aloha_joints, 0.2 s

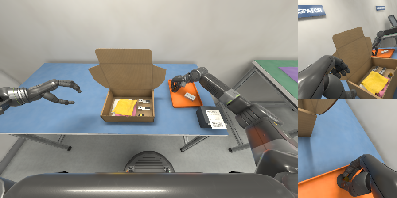R joints 56 38 -57 77 68 -55 -13, 583 -194 829, 0 -1 -100, 76 65 -1, 8, tips 15 37 124, 21 59 126, 4 59 125, -13 53 122, -28 55 110. L joints 76 102 -87 113 -19 40 116, 364 342 1021, 16 -57 -81, -74 47 -48, 44, tips 15 -17 124, 21 -76 125, 4 -76 125, -13 -76 122, -28 -78 110. Torso joints 299. Base. Head 0 52. Camera 84 1 1381, 59 0 -81, 0 -100 0
[1.330, 1.787, -1.524, 1.976, -0.336, 0.693, 2.029, 0.46, 0.015, -0.017, 0.124, 0.021, -0.076, 0.125, 0.004, -0.076, 0.125, -0.013, -0.076, 0.122, -0.028, -0.078, 0.110, 0.975, 0.662, -1.002, 1.340, 1.190, -0.959, -0.220, 0.08, 0.015, 0.037, 0.124, 0.021, 0.059, 0.126, 0.004, 0.059, 0.125, -0.013, 0.053, 0.122, -0.028, 0.055, 0.110, 0.299, 0.000, 0.000, 0.000, -0.001, 0.901]

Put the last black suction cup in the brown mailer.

[1.330, 1.787, -1.524, 1.976, -0.336, 0.693, 2.029, 0.46, 0.015, -0.017, 0.124, 0.021, -0.076, 0.125, 0.004, -0.076, 0.125, -0.012, -0.077, 0.121, -0.028, -0.078, 0.110, 0.975, 0.662, -1.003, 1.340, 1.190, -0.959, -0.220, 0.00, 0.017, 0.053, 0.118, 0.020, 0.047, 0.122, 0.004, 0.054, 0.123, -0.013, 0.053, 0.122, -0.027, 0.055, 0.110, 0.299, 0.000, 0.000, 0.000, -0.001, 0.901]
